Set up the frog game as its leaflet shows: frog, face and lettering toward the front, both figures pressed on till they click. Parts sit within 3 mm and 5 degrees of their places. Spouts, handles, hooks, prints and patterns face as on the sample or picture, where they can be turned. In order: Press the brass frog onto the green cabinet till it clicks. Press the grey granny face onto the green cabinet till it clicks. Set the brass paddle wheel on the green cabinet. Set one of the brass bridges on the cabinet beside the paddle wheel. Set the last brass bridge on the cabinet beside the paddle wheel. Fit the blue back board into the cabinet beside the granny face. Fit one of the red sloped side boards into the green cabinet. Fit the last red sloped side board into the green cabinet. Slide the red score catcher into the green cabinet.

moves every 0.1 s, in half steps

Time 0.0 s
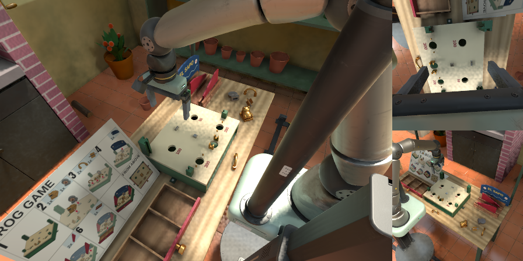C551 R479613359500600500412500547110e552520318

R500500500500500500462
R505504505500498500500
R517510512500496500500
R535520527498490502500
R555534542496482501500
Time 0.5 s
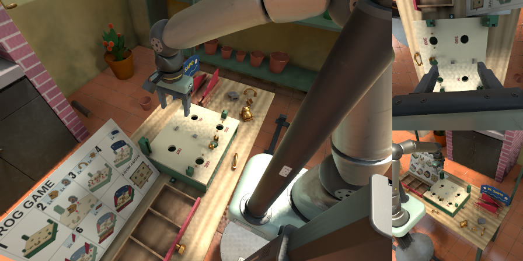C551 R485616364499600499409500542072e553519319

R575546558496478501500
R591558571494474501500
R602564578494472503500
R606566583494470501500
R606564581494470501500
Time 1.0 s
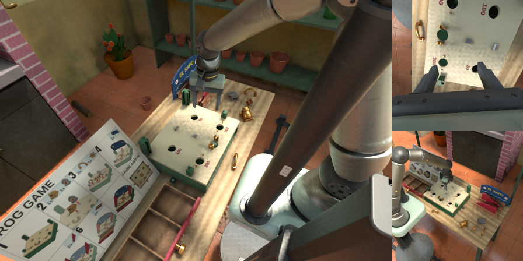C551 R512633384499600493401500517072e558521330

R606566581496470501500
R606566581496472499500
R604566581494472499500
R606566581494470499500e513542581
R608566581494470499500
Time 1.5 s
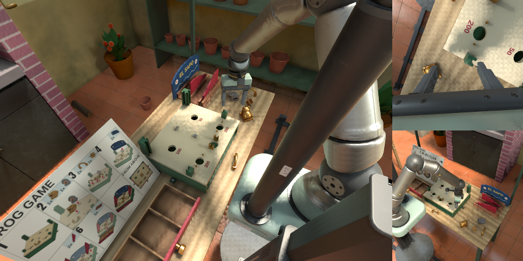C551 R542652407501599487401500489072e562529351

R599562576494472499500
R592556569496474497500
R573550554498478498500
R551548539498484500500
R529544522498490500500
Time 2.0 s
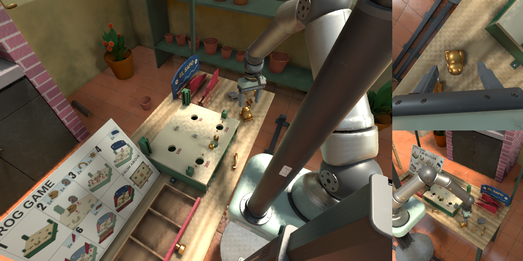C551 R562667422505598483405499469072e569542370

R511536510
R502522502
R500510500
hold
hold
R500500500
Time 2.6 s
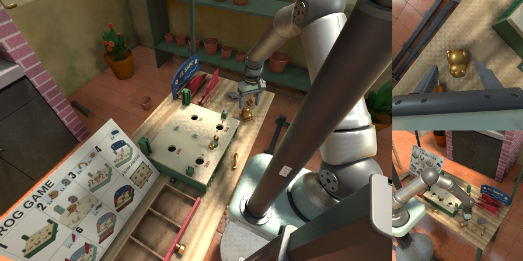C551 R562671423505598483405500468072e569546373

R500510500
R500526500
R500544500
R500556500
R500556502
